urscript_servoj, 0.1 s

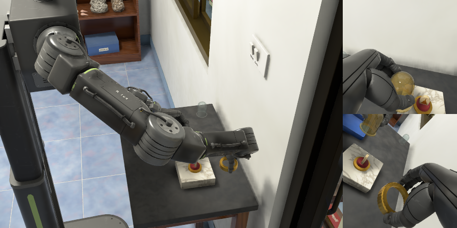R joints 60 49 -87 70 118 -48 -77, 528 -249 159, 0 0 -100, 23 97 0, 49, tips 13 9 105, 18 71 105, 3 70 105, -11 62 102, -23 65 92. L joints 4 9 -56 101 -34 -59 112, 422 -74 155, 34 -59 -73, -87 -49 0, 33, tips 14 -15 104, 17 -60 105, 3 -61 105, -11 -57 102, -23 -56 92. Torso joints 920. Base. Camera 127 -1109 1088, 19 76 -62, 97 -24 0
servoj([1.0405, 0.8499, -1.5169, 1.2168, 2.0513, -0.8396, -1.3413]) # right
rq_move(100) # right
set_thumb([0.013, 0.009, 0.105]) # right
set_index([0.018, 0.071, 0.105]) # right
set_middle([0.003, 0.070, 0.105]) # right
set_ring([-0.011, 0.062, 0.102]) # right
set_little([-0.023, 0.065, 0.092]) # right
servoj([0.0684, 0.1574, -0.9756, 1.7662, -0.5852, -1.0234, 1.9473]) # left
rq_move(152) # left
set_thumb([0.014, -0.015, 0.104]) # left
set_index([0.017, -0.060, 0.105]) # left
set_middle([0.003, -0.061, 0.105]) # left
set_ring([-0.011, -0.057, 0.102]) # left
set_little([-0.023, -0.056, 0.092]) # left
set_torso([0.920])
set_base([0.000, 0.000, 0.0000])

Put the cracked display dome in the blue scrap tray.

servoj([1.0406, 0.8498, -1.5166, 1.2156, 2.0515, -0.8403, -1.3421]) # right
rq_move(147) # right
set_thumb([0.015, 0.043, 0.095]) # right
set_index([0.017, 0.049, 0.102]) # right
set_middle([0.004, 0.058, 0.103]) # right
set_ring([-0.010, 0.061, 0.102]) # right
servoj([-0.0852, 0.3018, -0.9300, 1.9193, -0.6682, -1.0159, 2.0237]) # left
rq_move(199) # left
set_thumb([0.014, -0.038, 0.098]) # left
set_index([0.017, -0.048, 0.102]) # left
set_middle([0.003, -0.053, 0.103]) # left
set_ring([-0.010, -0.055, 0.101]) # left
set_little([-0.023, -0.057, 0.092]) # left
set_base([0.000, 0.000, 0.0001])
